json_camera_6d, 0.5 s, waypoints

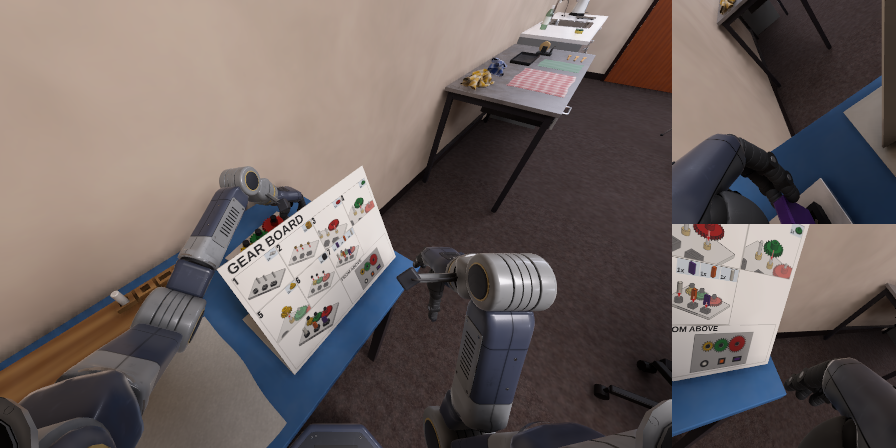R 183 129 524, 0 70 72, 0 -72 70, 96, tips 15 -12 123, 21 106 124, 4 106 125, -13 107 122, -28 104 102. L -126 -16 783, 4 68 74, -62 60 -52, 21, tips 14 -28 124, 24 -63 125, 6 -66 126, -10 -43 56, -22 -42 51. Base. Head 0 46. Camera 1477, 0 -70 -72
{"right": {"position": [0.183, 0.129, 0.524], "rotation": [-1.000, -0.001, 0.002, 0.002, -0.717, 0.697], "gripper": 0.096, "thumb": [0.015, -0.012, 0.123], "index": [0.021, 0.106, 0.124], "middle": [0.004, 0.106, 0.125], "ring": [-0.013, 0.107, 0.122], "little": [-0.028, 0.104, 0.102]}, "left": {"position": [-0.126, -0.016, 0.783], "rotation": [0.788, 0.434, -0.437, -0.615, 0.595, -0.517], "gripper": 0.021, "thumb": [0.014, -0.028, 0.124], "index": [0.024, -0.063, 0.125], "middle": [0.006, -0.066, 0.126], "ring": [-0.010, -0.043, 0.056], "little": [-0.022, -0.042, 0.051]}, "base": [0.000, 0.000, 0.000], "head": [0.002, 0.799]}

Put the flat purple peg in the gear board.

{"right": {"position": [0.183, 0.129, 0.524], "rotation": [-1.000, -0.001, 0.002, 0.002, -0.718, 0.696], "gripper": 0.096, "thumb": [0.015, -0.012, 0.123], "index": [0.021, 0.106, 0.124], "middle": [0.004, 0.106, 0.125], "ring": [-0.013, 0.107, 0.122], "little": [-0.028, 0.104, 0.102]}, "left": {"position": [-0.125, -0.010, 0.788], "rotation": [0.798, 0.423, -0.428, -0.601, 0.603, -0.525], "gripper": 0.006, "thumb": [0.013, -0.038, 0.122], "index": [0.023, -0.063, 0.125], "middle": [0.006, -0.056, 0.122], "ring": [-0.010, -0.043, 0.056], "little": [-0.022, -0.042, 0.051]}, "base": [0.000, 0.000, 0.000], "head": [0.012, 0.797]}
